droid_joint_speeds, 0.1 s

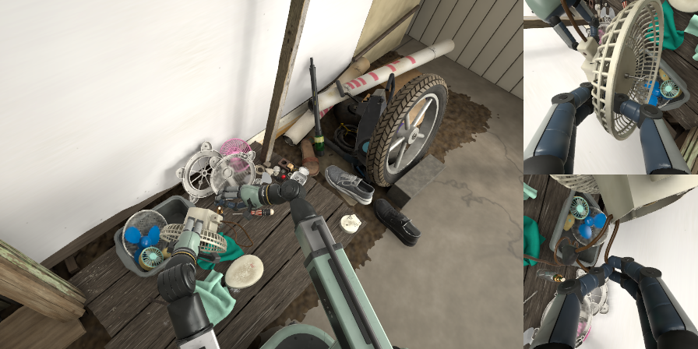R joints 23 93 66 57 -67 -67, 664 -226 431, 68 55 -49, 44 23 87, 0, tips 0 -6 145, 12 4 146, -12 3 146. L joints -18 107 40 20 -62 -44, 609 -85 507, 57 -50 -65, -25 64 -72, 0, tips 0 -1 141, 12 -14 148, -12 -13 145. Torso joints 19. Camera 250 83 1340, 36 -43 -82, -68 -72 8

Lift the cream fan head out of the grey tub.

[0.01, 0.07, 0.003, -0.02, 0.06, -0.25, 1.00, 0.000, 0.000, 0.000, 0.000, 0.000, 0.000, 0.000, 0.000, 0.000, 0.00, 0.00, 0.000, 0.00, 0.00, 0.00, 1.00, 0.000, 0.000, 0.000, 0.000, 0.000, 0.000, 0.000, 0.000, 0.000, 0.000]
